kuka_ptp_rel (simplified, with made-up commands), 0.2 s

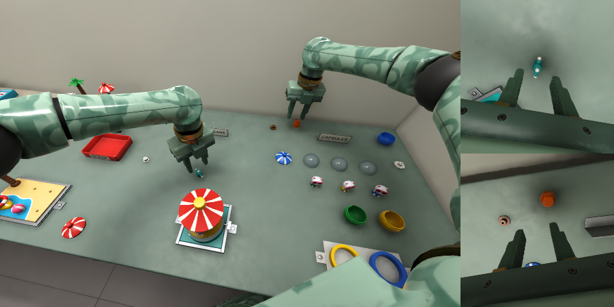R joints 103 50 -106 62 126 -92 63, 598 -437 76, 1 1 -100, -42 -91 -2, 38. L joints 104 -1 -108 73 124 -87 115, 516 -44 59, -1 0 -100, 30 -96 0, 41. Torso joints 247. Base. Head -20 50. Camera 178 -27 496, 60 -22 -77, -34 -94 0

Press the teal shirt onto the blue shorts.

R: PTP_REL {A1 -0.81, A2 -0.39, A3 0.62, A4 -3.35, A5 0.90, A6 -0.68, A7 -2.45}
